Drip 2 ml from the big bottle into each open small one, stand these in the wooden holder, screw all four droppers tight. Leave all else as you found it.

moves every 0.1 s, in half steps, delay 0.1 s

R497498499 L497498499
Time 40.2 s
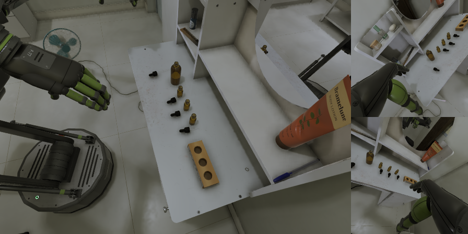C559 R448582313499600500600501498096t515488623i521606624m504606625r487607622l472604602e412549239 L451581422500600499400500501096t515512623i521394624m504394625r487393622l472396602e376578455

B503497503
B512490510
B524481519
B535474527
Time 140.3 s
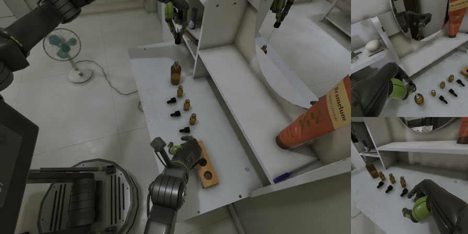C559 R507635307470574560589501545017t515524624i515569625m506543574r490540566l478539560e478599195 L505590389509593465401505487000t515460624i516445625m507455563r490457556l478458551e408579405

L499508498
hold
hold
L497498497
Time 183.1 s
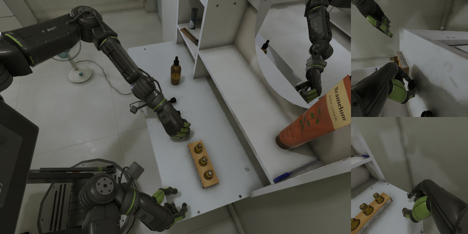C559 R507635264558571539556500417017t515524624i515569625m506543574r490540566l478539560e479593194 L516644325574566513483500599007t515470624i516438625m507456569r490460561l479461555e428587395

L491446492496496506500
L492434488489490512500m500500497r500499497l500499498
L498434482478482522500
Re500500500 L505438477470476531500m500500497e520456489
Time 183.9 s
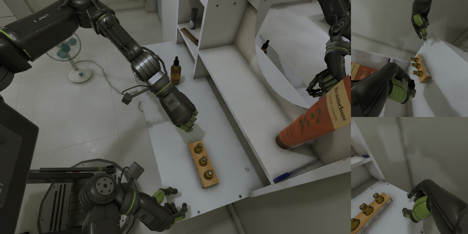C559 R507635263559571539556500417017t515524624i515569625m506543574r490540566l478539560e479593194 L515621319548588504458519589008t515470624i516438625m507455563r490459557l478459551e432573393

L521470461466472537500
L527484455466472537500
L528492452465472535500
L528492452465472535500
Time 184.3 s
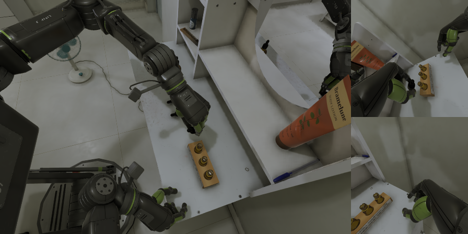C559 R507635264559571539556500417017t515524624i515569625m506543574r490540566l478539560e479593194 L519615310522597487434525571008t516470624i516438625m507455563r490457556l478458551e440572387

L527494455465472535500e536504462
L527494455465472535500
L527492455465470535500
L527494455466470537500
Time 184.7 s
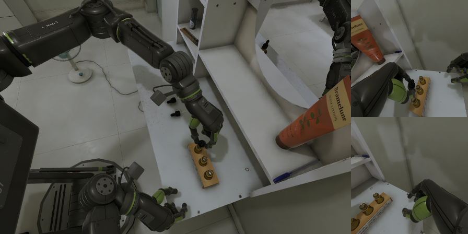C559 R507635263558571540556500417017t515524624i515569625m506543574r490540566l478539560e480593194 L526614297498592460413518546008t516470624i516438625m507455563r490457556l478458550e449574377

L525500456467474534500
L523508456470476529500
L517514463478482522500
L508514474487490513500
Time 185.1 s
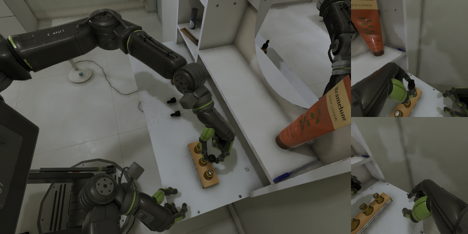C559 R507635263558571540556500417017t515524624i515569625m506543574r490540566l478539560e480593194 L531614287487577438403503525008t516470624i516438625m507455563r490457556l478458550e454579369

L502508487
L499502498500498500500
hold
hold
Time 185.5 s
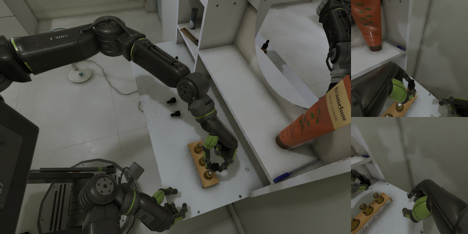C559 R507635263558571540556500417017t515524624i515569625m506543574r490540566l478539560e480593194 L532616284486575435402500522008t516470624i516438625m507455563r490457556l478458550e455580368

hold
hold
hold
hold
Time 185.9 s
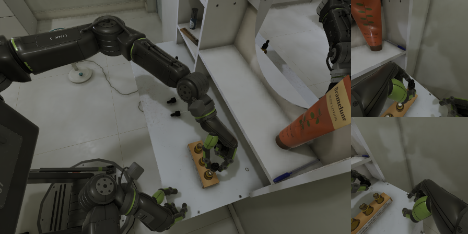C559 R507635263558571540556500417017t515524624i515569625m506543574r490540566l478539560e479593194 L532616284486575435402500522008t516470624i516438625m507455563r490457556l478458550e455580368

hold
L498502501497500499500
L500506500497500497500
L500514500497500497500
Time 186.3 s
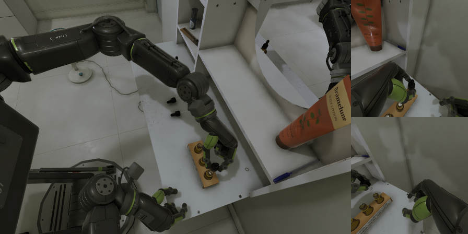C559 R507635263558571540556500417017t515524624i515569625m506543574r490540566l478539560e479593194 L532617284486574434402501522008t516470624i516438625m507455563r490457556l478458550e455581368

L497522499
L497532499499500498500e499514498
L498536501
L498532501
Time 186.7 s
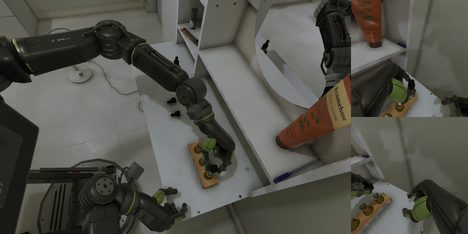C559 R507635263558571540556500417017t515524624i515569625m506543574r490540566l478539560e479593194 L532622284487574434402503522008t516470624i516438625m507455563r490457556l478458550e455583368

L497522499
L497510499
hold
hold
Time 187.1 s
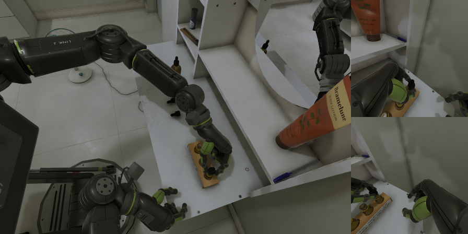C559 R507635263558571540556500417017t515524624i515569625m506543574r490540566l478539560e479593194 L532627284487574434402503522008t516470624i516438625m507455563r490457556l478458550e454587368

hold
L498498501
L498502501502500499500
L498504501
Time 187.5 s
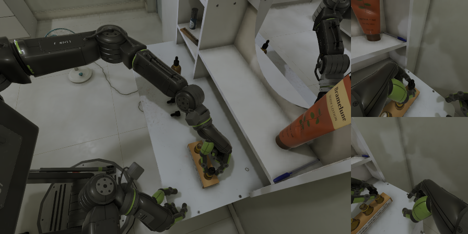C559 R507635263558571540556500417017t515524624i515569625m506543574r490540566l478539560e479593194 L532627284488574434402503522008t516470624i516438625m507455563r490457556l478458550e454587368

L499506498
L500506500
L498502501
L498500501
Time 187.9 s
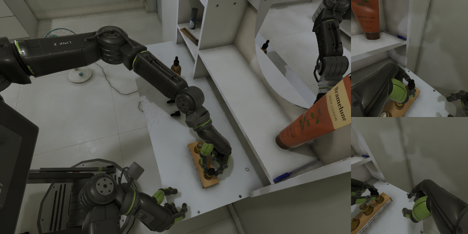C559 R507635263558571540556500417017t515524624i515569625m506543574r490540566l478539560e479593194 L532629284488574434402503522008t516470624i516438625m507455563r490457556l478458550e455587367

hold
hold
hold
Lt501493498i501506498
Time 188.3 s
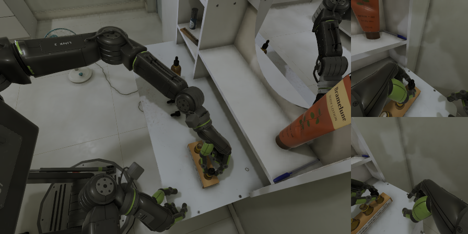C559 R507635263558571540556500417017t515524624i515569625m506543574r490540566l478539560e479593194 L532629284488574434402503522008t516470624i516438625m507455563r490457556l478458550e455588367

Lt501500500i500501500
Lt500502500i500498500
Lt500504500i500496500
Lt499506500i500493500m500500502r500501502l500501501
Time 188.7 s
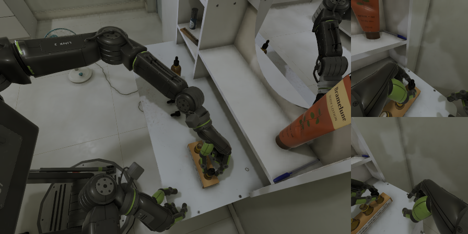C559 R507635263558571540556500417017t515524624i515569625m506543574r490540566l478539560e479593194 L532629284488574434402503522011t516472624i515436625m507455563r490457556l478458550e455588367

Lm500501507r500503504l501502505
Li500496500m499502507r500501505l500501504
Lt500501500m499501507r500501503l501502504
Lm500500505r500500502l501501504
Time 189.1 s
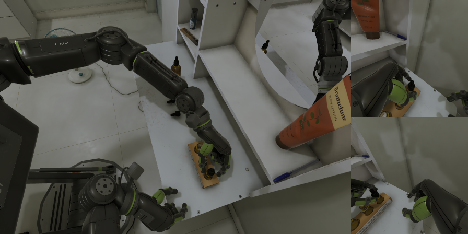C559 R507635263558571540556500417017t515524624i515569625m506543574r490540566l478539560e479593194 L532629284488574434402503522019t515477624i515430625m507457569r490459560l478460554e455587367

Lm500500502r500500502l501501504
L496496501m500499502r500500502
L497492503r500500502
L499472511502500499500r500500502l500500501
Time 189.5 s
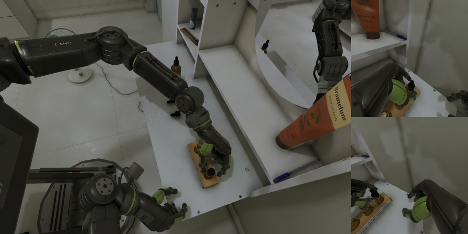C559 R507635263558571540556500417017t515524624i515569625m506543574r490540566l478539560e479593194 L532629284488574434402503522019t515478624i516429625m506457574r490459563l479461559e454587368

L501442521r500500502
L493436534510506492500
L479458545523514480500r500501501e480462534
L469482551533522472500e477464537
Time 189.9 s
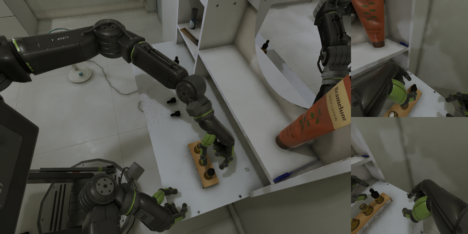C559 R507635263558571540556500417017t515524624i515569625m506543574r490540566l478539560e479593194 L532620289489577437403505523020t515478624i516429625m506456574r490459565l479461560e453582371

L464496555538526468500
L460504556539526466500
L460504556538526464500
L457506555539526466500
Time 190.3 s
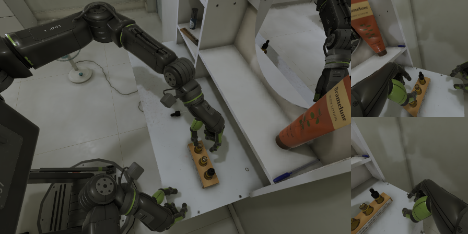C559 R507635263558571540556500417017t515524624i515569625m506543574r490540566l478539560e480593194 L525619302500592462412518543020t515478624i516429625m506456574r490460566l479461560e446576380

L457506555541526465500
L457508555541526465500
L458508557539526466500e453488537
L457508555539526466500e446490540
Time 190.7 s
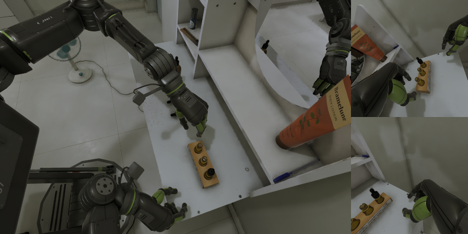C559 R507635263558571540556500417017t515524624i515569625m506543574r490540566l478539560e479593194 L516622317525597492430523568020t515478624i516429625m506456574r490460566l479461560e434572392

L457508555541526465500
L458512557541526465500
L458508557539526466500
L458514557540526468500
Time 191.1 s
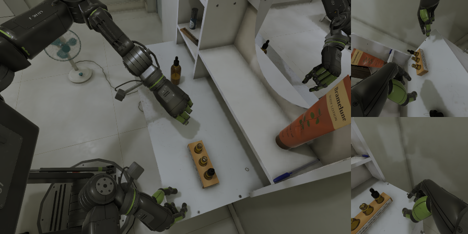C559 R507635264558571540556500417017t515524624i515569625m506543574r490540566l478539560e480593194 L509623328547587511449517584020t515478624i516429625m506456574r490460566l479461560e424573398

L464516555538524468500
L479532543528520476500
L501554529516512486500
L516560516508504493500
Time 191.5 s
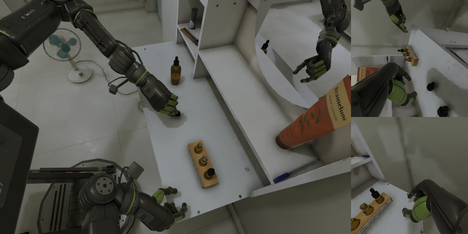C559 R507635264559571540556500417017t515524624i515569625m506543574r490540566l478539560e479593194 L503629341570568522468502595020t515478624i516429625m506456574r490460566l479461560e410578404

L517550507
L511532502
L504512501
hold
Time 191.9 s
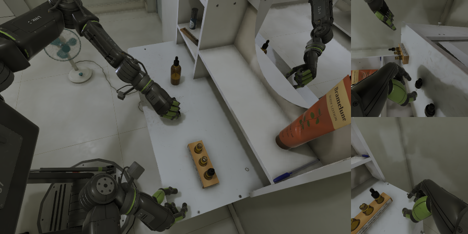C559 R507635264558571539556500417017t515524624i515569625m506543574r490540566l478539560e479593194 L506638343571566523469500595020t515478624i516429625m506456574r490460566l479461560e412582403

hold
hold
hold
hold
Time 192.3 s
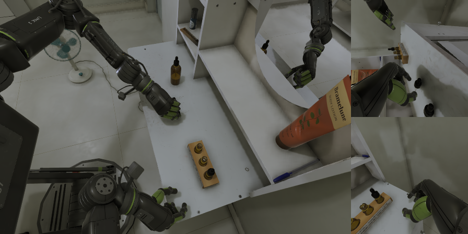C559 R507635264558571539556500417017t515524624i515569625m506543574r490540566l478539560e479593194 L506639344571566523469500595020t515478624i516429625m506456574r490460566l479461560e412582403

hold
L499498496
hold
hold
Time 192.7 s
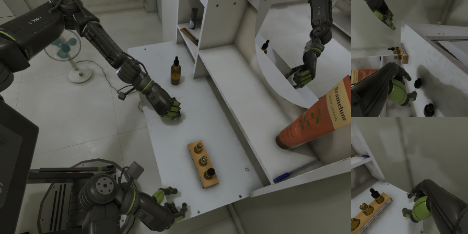C559 R507635264558571539556500417017t515524624i515569625m506543574r490540566l478539560e479593194 L506639343571566523469500595020t515478624i516429625m506456574r490460566l479461560e413582403

hold
L500502500
L500508500
L502514499
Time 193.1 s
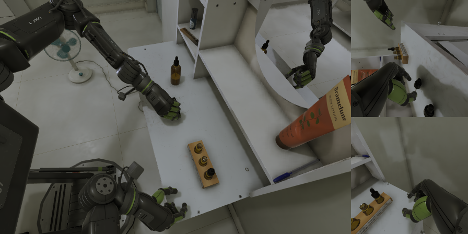C559 R507635264558571539556500417017t515524624i515569625m506543574r490540566l478539560e479593194 L506639343571566523469500595020t515478624i516429625m506456574r490460566l479461560e413582403

L502518499
L502518499
L501512497t500496500i500504500
L499504498
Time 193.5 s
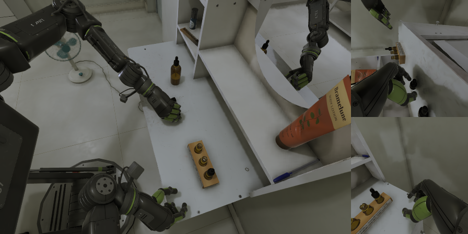C559 R507635264558571539556500417017t515524624i515569625m506543574r490540566l478539560e479593194 L507644344571566523469500595019t515477624i516429625m506456574r490460566l479461560e414585402

Lt500496500i500504500
Lt500496500i500504500
Li500504500
Lt500497500i500505500
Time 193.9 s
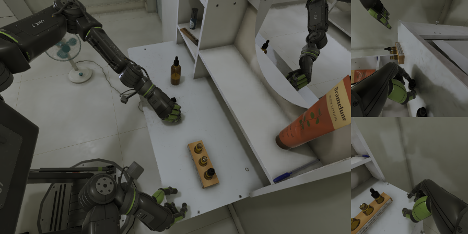C559 R507635264558571539556500417017t515524624i515569625m506543574r490540566l478539560e479593194 L507644344571566523469500595011t515472624i516435625m506456574r490460566l479461560e414585402

Lt500496500i500505500
Lt500499500i500502500
Lt500494498i500507497m500500498r500500499l500500499
Lt501488497i502512496m500500497r500500497l501500497
